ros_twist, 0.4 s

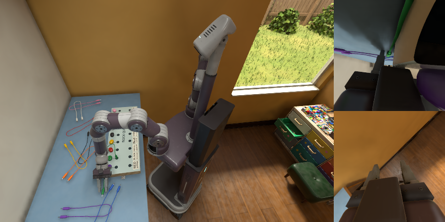R 234 -516 260, 26 -48 -84, -95 -28 -13, 60. L 184 526 18, -52 49 -70, -68 -73 0, 28. Base. Camera -296 585 1043, 44 -56 -70, -76 -65 5

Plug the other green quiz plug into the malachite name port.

right_twist: {linear: {x: 0.000, y: -0.001, z: 0.000}, angular: {x: 0.00, y: 0.00, z: 0.00}}
right_gripper: {position: 0.060}
left_twist: {linear: {x: -0.001, y: -0.001, z: 0.000}, angular: {x: 0.01, y: 0.01, z: 0.00}}
left_gripper: {position: 0.004}
cmd_vel: {linear: {x: 0.000, y: 0.000}, angular: {z: 0.000}}
